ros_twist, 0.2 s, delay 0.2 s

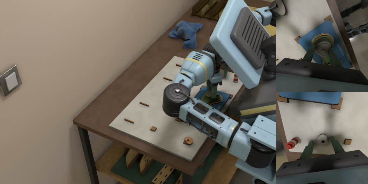R 456 -252 852, 0 0 -100, 94 34 0, 56. L 412 -85 884, 0 -1 -100, -72 69 0, 46. Base. Camera -135 1171 2027, 46 -61 -64, -83 -55 -8

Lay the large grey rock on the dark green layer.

right_twist: {linear: {x: 0.000, y: 0.000, z: 0.000}, angular: {x: 0.00, y: 0.00, z: 0.00}}
right_gripper: {position: 0.056}
left_twist: {linear: {x: -0.002, y: 0.000, z: -0.008}, angular: {x: 0.00, y: 0.00, z: 0.00}}
left_gripper: {position: 0.036}
cmd_vel: {linear: {x: 0.000, y: 0.000}, angular: {z: 0.00}}
